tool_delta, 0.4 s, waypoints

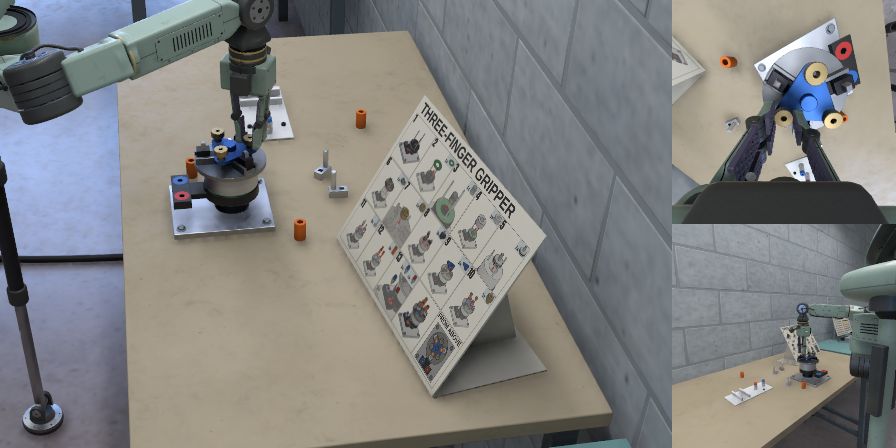R -127 981 1647, 0 100 0, -96 0 29, 22. Base. Camera 1139, 1 58 81, 100 -3 0

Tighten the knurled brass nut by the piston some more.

R500501500500500609493 B500500500
